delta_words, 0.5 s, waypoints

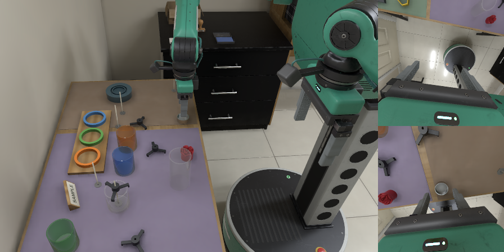R 3 636 821, 0 100 -1, -10 1 99, 60. L 244 382 419, 0 100 0, -10 0 99, 110. Camera 1549, 2 66 75, 100 -4 0

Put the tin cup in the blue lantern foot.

R right 2 down 23 away 2 close 7 L right 0 tipaway 0
